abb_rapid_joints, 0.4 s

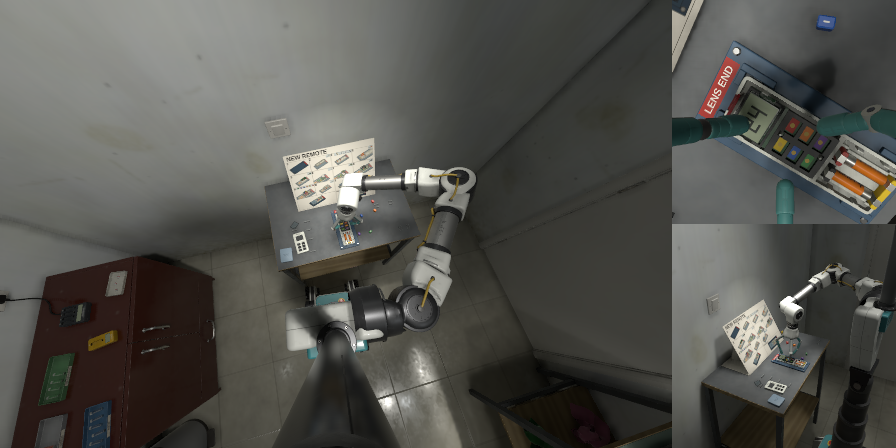R joints 95 40 -115 110 -101 66 66, 448 -106 40, 10 1 -99, -99 -12 -10, 60, tips 0 -37 185, 30 18 185, -30 19 185. Torso joints 394. Base. Camera 47 -15 1073, 36 -5 -93, -14 -99 0
MoveAbsJ [95.2,39.5,-114.9,110.3,-101.0,65.8,66.4], vmax, fine, tool0;
g_MoveTo 59.7;
Set_thumb [0.0,-37.4,185.2];
Set_index [30.5,18.4,184.9];
Set_middle [-30.4,18.7,185.0];
Set_torso [394.2];
Set_base [0.0,0.0,0.0];

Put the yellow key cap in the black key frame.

MoveAbsJ [95.5,40.2,-114.9,110.2,-100.6,65.7,66.4], vmax, fine, tool0;
g_MoveTo 58.7;
Set_thumb [0.0,-35.0,178.7];
Set_index [29.8,17.3,178.7];
Set_middle [-29.7,17.5,178.8];
